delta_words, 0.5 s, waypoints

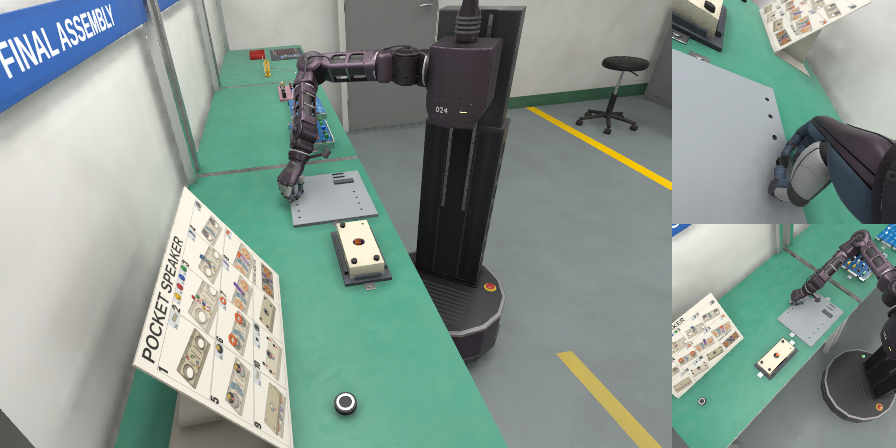R -155 626 1065, -1 100 -1, -51 -2 -86, 6, tips 14 25 91, 15 50 92, 5 36 62, -9 34 55, -18 33 50. Base. Camera 624, -3 56 83, 100 5 0

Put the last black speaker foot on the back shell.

R right 4 up 25 near 2 ccw 1 close 4t500502499i500497499m500500497r500500497l500501497 B500500500
